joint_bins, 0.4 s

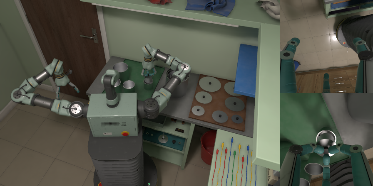R joints 96 42 -79 104 -129 129 7, 481 -211 137, 0 0 -100, -99 -17 0, 13, tips 0 -15 131, 12 7 130, -13 8 131. L joints 121 80 -92 133 -117 136 -85, 294 370 176, 0 0 -100, 0 -100 0, 142, tips 0 82 147, 71 -41 147, -71 -41 147. Torso joints 271. Base. Camera -815 -182 1351, 68 2 -74, 0 -100 -3

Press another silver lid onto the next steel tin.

112 130 128 133 122 116 136 0 128 128 128 128 128 128 128 128 128 128 128 128 128 128 128 128 255 128 128 128 128 128 128 128 128 128 128 128 128 128
